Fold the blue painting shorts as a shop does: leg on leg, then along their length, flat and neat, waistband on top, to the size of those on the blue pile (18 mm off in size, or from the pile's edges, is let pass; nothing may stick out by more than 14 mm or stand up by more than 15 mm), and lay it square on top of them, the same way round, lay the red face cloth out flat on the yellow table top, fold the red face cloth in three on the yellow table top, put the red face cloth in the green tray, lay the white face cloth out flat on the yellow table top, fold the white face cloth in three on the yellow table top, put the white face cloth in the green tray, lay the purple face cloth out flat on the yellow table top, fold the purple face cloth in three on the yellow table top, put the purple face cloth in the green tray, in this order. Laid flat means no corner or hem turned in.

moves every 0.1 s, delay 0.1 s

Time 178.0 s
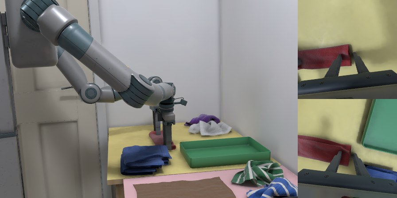C510 R516624630499600509517509402045e487543546 L507624688501600492483509598045e424562669

L499501500
R499501501 L499501500
hold
L499501500
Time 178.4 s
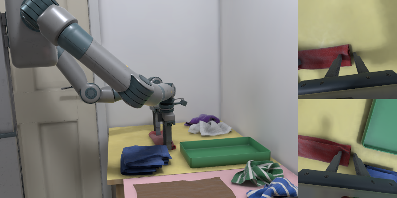C510 R516624630499600509517509402045e487543546 L507624688501600491483509598045e424562669

R499501500
hold
hold
R499501500 L499501500
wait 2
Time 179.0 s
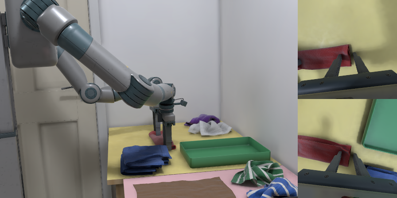C510 R516625630499600509517509402045e487543546 L507625688501600491483509598045e424562669

R499501501500500500495 L499501499500500500495
R498501502 L499501498
R498501502500500500494 L499501498500500500494
R498501503 L499501497
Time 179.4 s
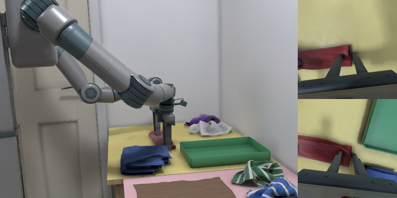C510 R516625631499600509517509402035e487544546 L507625688501600491483509598035e424562669

R498501502499500500494 L499501498500500500490
R498501503 L499501497
R499501502499500500490 L499502498501500500496
R499502503499500500490 L500502497
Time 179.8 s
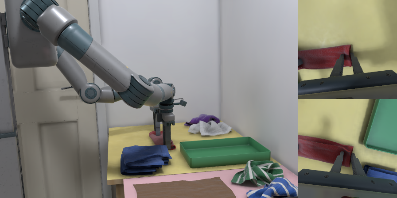C510 R516625632498600509517510402021e487544547 L507625687502600491483510598023e424562669

R499502502499500500496 L500502497501500500492
R499502502 L500501496
R499502502499500500493 L499501497500500500494
R499502503 L499502496
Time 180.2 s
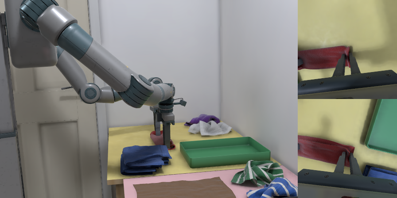C510 R516625633498600509517509402011e487544549 L507625686502600491483509598012e424562668

R499502502499500500496 L499502496500500500495
R498501503
R498502503 L499502496
R498502503 L499502496
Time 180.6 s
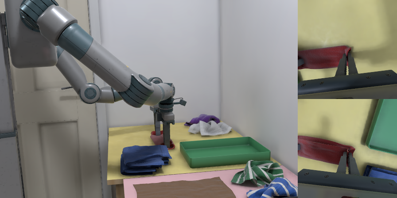C510 R516625634498600509517509402007e487544550 L507625685502600491483509598007e424562667

R498502503 L499502496
hold
L499501497
hold
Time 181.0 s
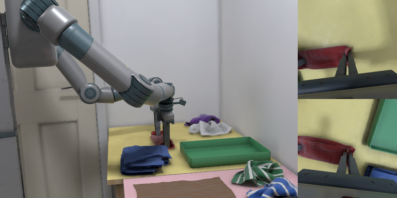C510 R516625635498600508517509402007e487544551 L507624684502600491483509598007e424562667

hold
hold
R499495500501500499500 L498495499
R499487500 L498488499499500499500
R499477500502501498500 L498478499499500498500
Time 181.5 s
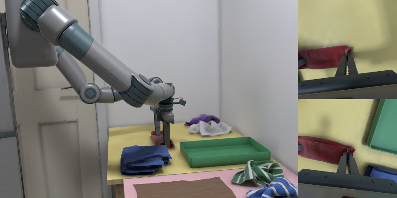C510 R516624635499600509517509402007e487544551 L507624684502600491483509598006e424562667

R499468500502502497500 L500469499499500496500e498502505
R499464499503506496500 L502465499499505495500e497502513
R499464498504510495500 L505466499499510493500e499501516
R498467498504513495500 L511468498500514492500
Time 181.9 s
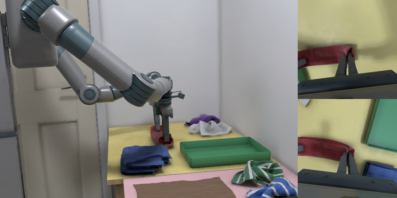C510 R516616635502599511515511402006e489542547 L508616683505599490485510598006e423563668

R497469497505514496500 L518469498500515492500
R497471495505515496500 L525470496500516492500
R497473494505515496500 L528473496500515492500
R497478494504513497500 L527477496500513493500
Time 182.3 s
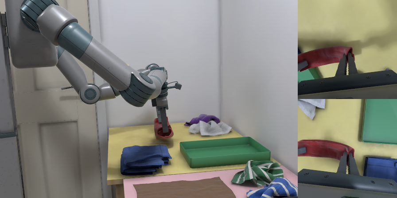C510 R515605634510598516501516401006e488541541 L513605683512599489502511599006e425562671

R497483495503510497500 L522483496500510494500
R497490497501506498500 L514489498500506496500
hold
R499498500500501500500
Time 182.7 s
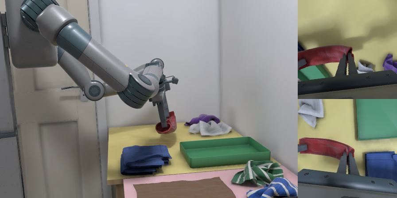C510 R514599632515597518489520403006e487542538 L521599681518598487516510598006e429559674

hold
hold
hold
hold
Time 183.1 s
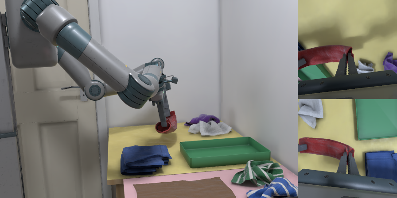C510 R514599632515597518488520403006e487542538 L522599681518597487516510598006e430559674

hold
L499500501
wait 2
L499499500
hold
L499499500500501500500
hold
B502502494
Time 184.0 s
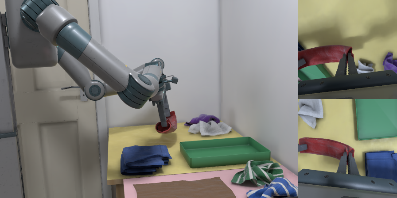C510 R514599632515597518488520403006e487542538 L522599681518597487517510598006e430559674

B506505484
B511510472
B515513462
B520516452
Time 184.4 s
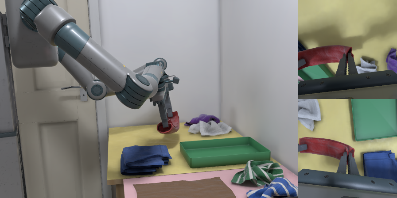C510 R517599628516597517483520403006e485542535 L526599677518597486521510597006e434559674

B523519443
B526522435
B528523428
B531524424
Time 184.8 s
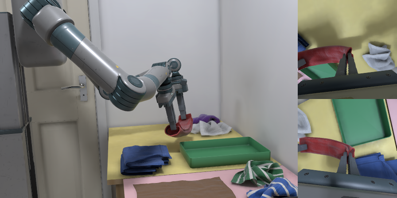C510 R526599615519597514468520407006e479542528 L543599661515597483537511592006e451559673

B532525422
B532525421
B532525421
B531524423
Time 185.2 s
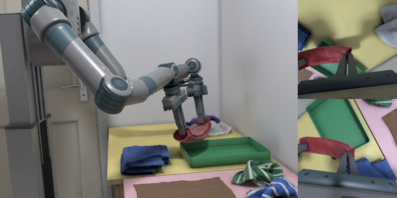C510 R533599593521597509447520417006e468542519 L561599634510597480557511581006e474559667

B529523427
B527521433
B524519441
B520517449
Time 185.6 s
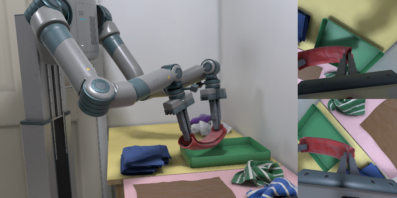C510 R536599571523597504431520431006e456542513 L571599605506597478574511567006e494559656

B516514459
B511510470
B507506481
hold
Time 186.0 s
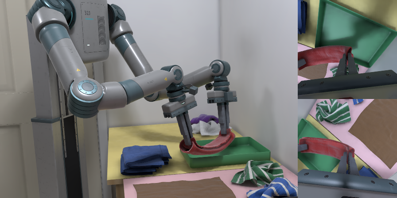C510 R535599559523597502422520440006e448542511 L575599588503597478582511557006e505559648

hold
hold
B500500499
hold
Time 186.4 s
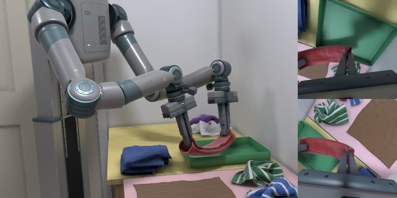C510 R534599557523597501421520441006e447542511 L574599586503597478582510556006e505559647

hold
hold
R501499507500502501500 L504499503500502499500
R504499514501505501500 L509499506501505498500
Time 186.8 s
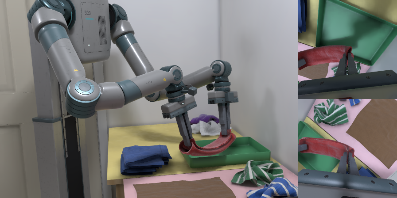C510 R534599557523597501421520441006e447542511 L575599586503597478583510556006e506559647

R508499524502509502500 L516499508502508496500
R511499530502512503500 L521499510503511495500
R512500533503514504500 L524500510503513494500
R513501533503514504500 L525500509503513494500
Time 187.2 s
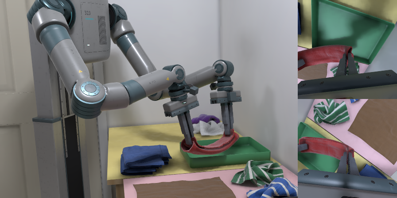C510 R537599563521598501416519449006e452544516 L579599587505598479587506549006e509557649

R513501531503515504500 L523501508503513494500
R512501528502515503500 L522501507503513494500
R512502526502515503500 L521501505503514494500
R512503524503514503500 L520502504502514494500
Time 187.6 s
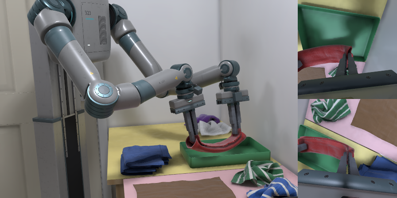C510 R542600573517599501408516464006e460546526 L588600590508598482594499535006e516554652

R513507522502513503500 L520505503502513495500
R513511520502512503500 L519511501501511496500
R513519517501511503500 L518518499501510498500
R511524514500510503500 L515524498500510499500
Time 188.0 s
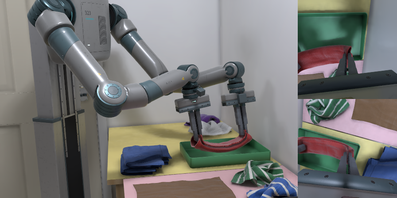C510 R546602581513599502403513480006e466548536 L595602591511598483598493520006e521551654

R507528510500508502500 L509528498500508499500
R503529505 L504529499
R500530501 L500529499
R499530501 L499529500
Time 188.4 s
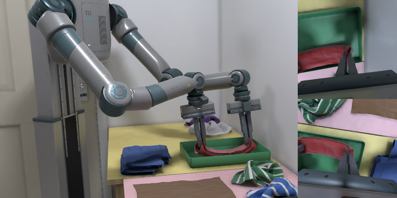C510 R550611584510599501401510489006e468549543 L599611590510598482599492511006e524549653

R499526500 L498526500
R499521500 L499521500
R499512500 L499512500
R499506500
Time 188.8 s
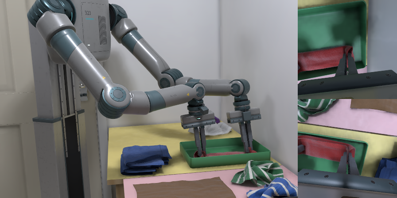C510 R550620584510599501401510490006e467552545 L599621590510598482599491511006e524549653

hold
hold
hold
R498499499500500500508 L500499501501501500508
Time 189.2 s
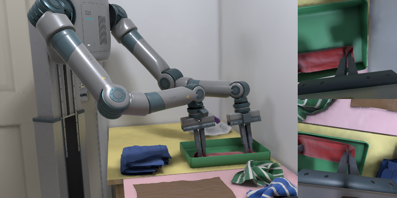C510 R550622585511599501401511490006e467552545 L599622590511598482599491511006e523549653

R497498499500501501516 L501498501501501500516
R496497499 L502497501
R496496500 L503497501
R494496500 L505496501
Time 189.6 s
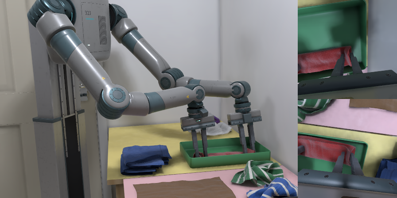C510 R549622584510600501401510490022e467552545 L600622590510598483599491510022e524548652

R492496500 L507495501
R490495499 L508494501
R490493499500500500503 L508493501500500500503
R490490499 L507490502
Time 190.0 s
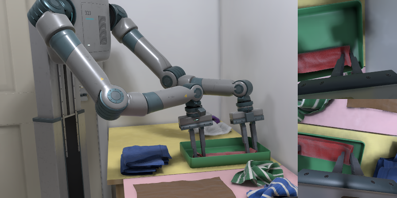C510 R547620584510600501401510490022e465553544 L602621590510598483599491510022e526546652

R492487499500500500505 L506486501500500500505
R494481499 L504480501
R497475500500499500520 L501474500500500500520
R502468501 L496469500
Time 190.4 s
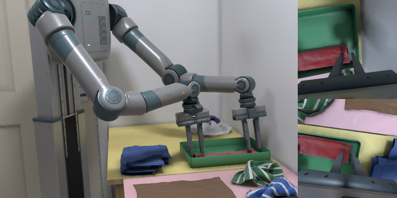C510 R544616584510600501401510491044e464553542 L605616590510598483599491510044e528544651

R505465501500500500530 L492465500500500500530
R509465502 L488466500
R511469502500500500521 L487468499500500500521
R512475502 L487475499
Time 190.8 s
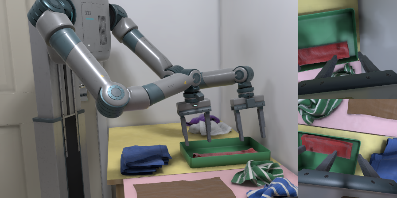C510 R547605584510599501401510490094e467550540 L602605590511598483599491510094e527545653

R509482502 L489482499
R505490501 L492490500
R502495501
hold
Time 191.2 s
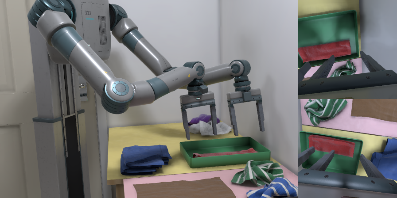C510 R550599584510599501401510490099e471546540 L599600590510598483599491510099e526547654

hold
R499499500
hold
B499499503
B497497511
B493493522
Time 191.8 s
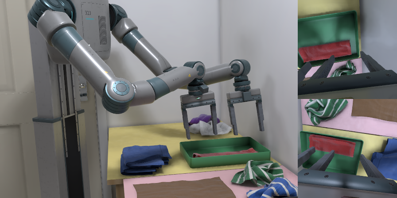C510 R550599585510599501401510489099e471546541 L599600591510598483599491510099e526547654

B489488533
B485484543
B482480553
B479477562
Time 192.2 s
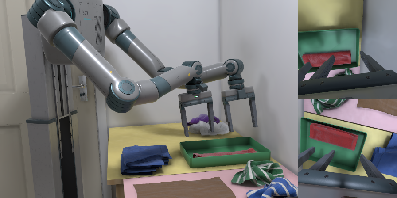C510 R548599597510599502403510479099e474546544 L597599608512598484597491521099e518547662

B478474569
B477473574
B475472577
B474471579
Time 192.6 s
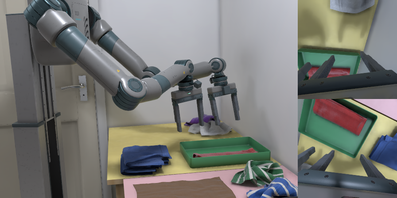C510 R541599620509599504409510459099e480546552 L586599640515598487591492541099e500547676

B475470579
B476471577
B476473574
B478475569
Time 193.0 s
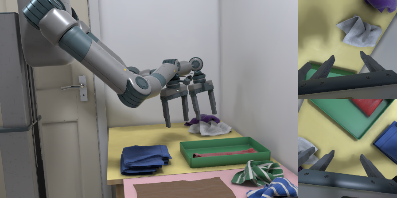C510 R528599642508599506421510439099e484546562 L567599673518598491579491561099e474547687

B480477562
B483480554
B485484544
B489488534
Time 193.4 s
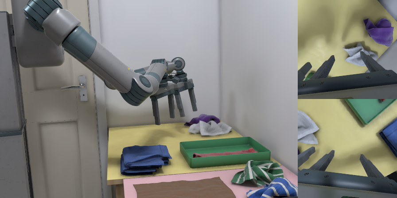C510 R515599657507599507434510426099e486546571 L548599694519598494567491574099e453547692

B492492523
B496496511
hold
hold
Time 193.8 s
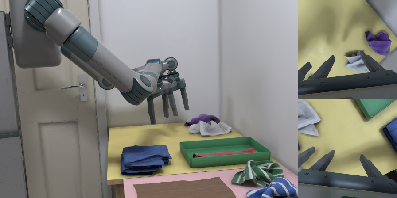C510 R510599661507599508438510422099e486546574 L541599700519598495562491578099e444547693

B501500500
B508503499
B520508496
B532512493
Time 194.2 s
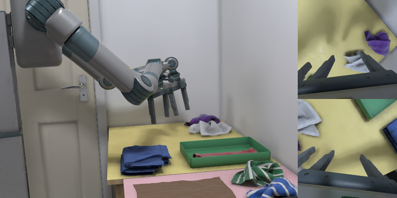C510 R512599662507599508438511423099e487546575 L542599700520598496563491577099e445547693

B540515492
B542516493
B539515493
B531511494
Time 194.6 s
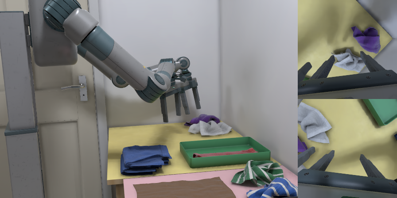C510 R528600671506600508436510424099e499546583 L560600709519598495564492576099e460547702

B520507496
hold
hold
hold
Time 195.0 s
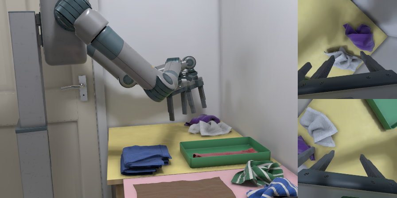C510 R534599674507600507435510425099e507546588 L566600712519598494565492575099e468548708

hold
hold
hold
hold
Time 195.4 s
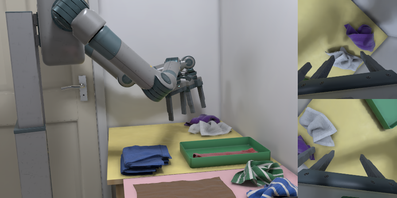C510 R533599674507599508435510425099e506546588 L565600712519598495565491575099e468547707

hold
hold
hold
hold
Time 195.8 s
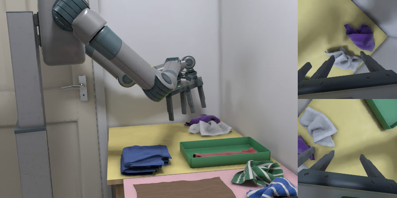C510 R533599674507599508435510425099e507546588 L565599712519598495565491575099e468547708

hold
hold
R503499491500503501497 L494498501500498499500
R508499482501507502490 L488497503499496498495
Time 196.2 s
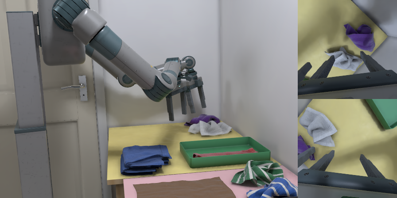C510 R534599674507599508435510425099e507546588 L566599712519598495565491575099e468547708

R515500470501512504500 L481496504498493496500
R520501463502515506493 L476496504498491495497
R524502463502518507500 L475496502498489494500
R526502469502519507492 L475498500497488494495
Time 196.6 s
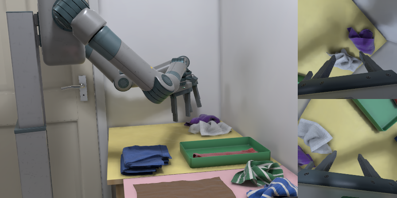C510 R539600664503600509425508434082e507547581 L560598713524597494558490581091e462553708

R526502481503519506500 L478499497496488492500
R527503491503519505492 L480502494495488491495
R528504499503518504500 L482506486494487490500
R531505503503518503492 L483512478493487489494
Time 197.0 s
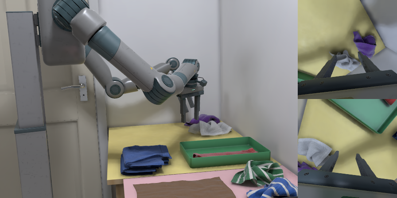C510 R548601658498599512412503453066e508547576 L552599712534594494545490589081e451561706

R532506505503518503500 L485518471492487488500
R532507505503518502491 L488522467492487487494
R530508506503518502500 L492525466492487487500
R526510507503518502493 L497527468492487487500
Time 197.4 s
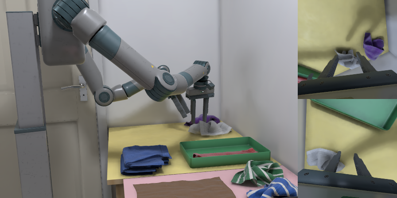C510 R559603659497599516404501472049e509545580 L548605703547588491530493595069e437570696

R520511514502517501500 L504529472493489489500
R515513522501515500496 L510531475494492491493
R508516531501511499500 L515531481496495494500
R502518534500507499500 L517530486497497496500e507497486
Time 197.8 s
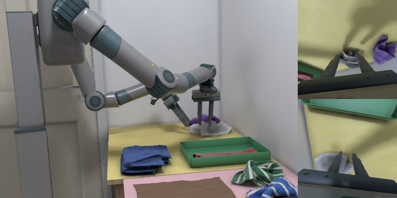C510 R566608664498598519400500491038e510543587 L549615694558581491517499598062e427574684

R499517530500504499500 L516523492
R497514524 L512516495
R498509514 L507508498
L502503499501499499497
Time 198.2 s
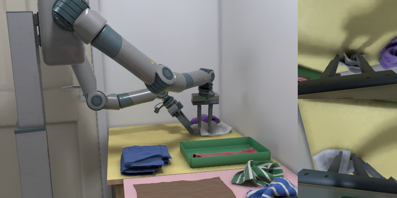C510 R566614674499598519400500496038e509540598 L554623691560579490516500599062e429573680

L500500500
L499499500500500500500
hold
hold
